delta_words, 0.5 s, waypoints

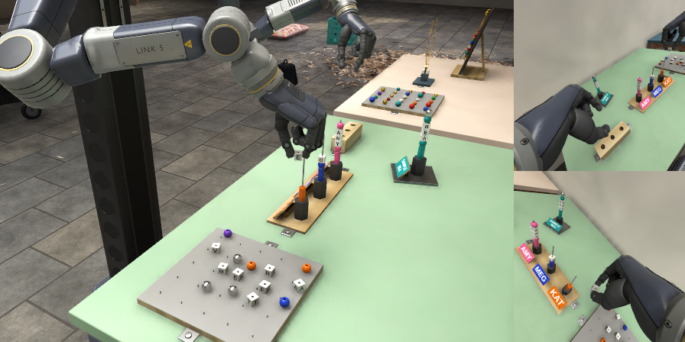R 74 322 687, 1 99 14, 100 0 -10, 3, tips 15 33 125, 16 59 126, 7 44 72, -10 40 64, -22 39 57. L 241 282 1130, -21 91 -36, -63 15 76, 18, tips 15 -23 124, 15 -71 126, 6 -43 74, -10 -40 66, -21 -39 59. Base. Camera 487, 0 47 88, 100 0 0

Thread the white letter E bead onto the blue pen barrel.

R right 51 up 8 away 99 cw 13 close 3t500503500i500497499m500500500r500500500l500500500 L right 0 close 1t500500500i500501499m500500500r500500500l500500500 B500500500
